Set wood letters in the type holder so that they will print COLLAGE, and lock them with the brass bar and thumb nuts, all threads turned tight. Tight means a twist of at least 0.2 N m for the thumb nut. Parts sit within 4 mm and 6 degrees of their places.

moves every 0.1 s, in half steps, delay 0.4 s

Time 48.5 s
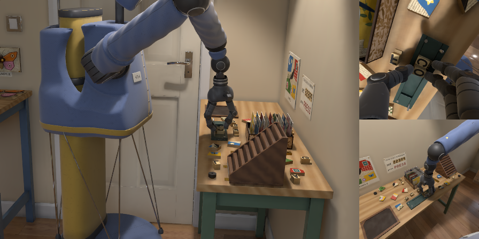C517 R553638706507600506405508469032t500476677i515538678m485522680e514505609

R503502497499500504500
hold
R500498500
R499498502500500500500
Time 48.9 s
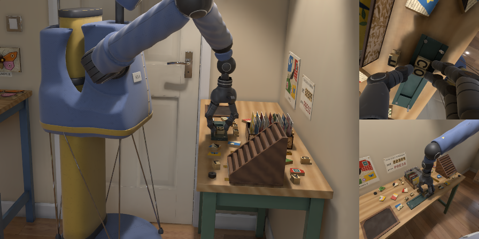C517 R554639706497600507405499469032t500476677i515538678m485522680e516506610

hold
Rt500494499m500505500
Rt500495498
Rm500504499
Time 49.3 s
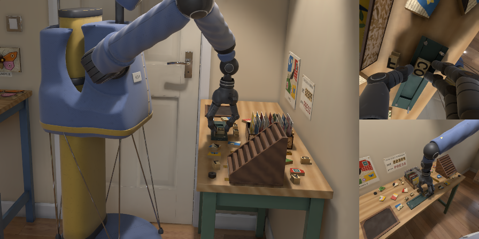C517 R554640705495600506405497469032t500476677i515538678m485522680e517507610

Rt500493500m500504499
Rt500495501m500504499
Rt500497501
hold
Rt500501500
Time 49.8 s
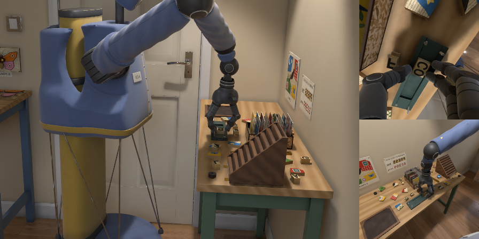C517 R554640705495600506405497469039t500471676i515538678m485526679e517507610

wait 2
R498474499t500501500i500495500
R498452490500506500500
R491446454499522502500e439480458
R484456415499536502500i500495500e415492436
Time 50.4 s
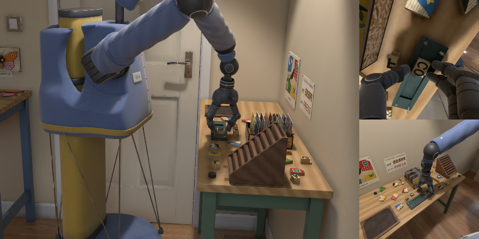C517 R554640705495600506405497469044t500468677i515538678m485530679e517507610

R483470391497546500500t500502500i500499500m500498499e405508420
R483482385496550502500t500501500i500497500m500500499e407522421
R484490384495552503500t500499500e410528427
R483492385495552503500t500499500m500501500e411530432
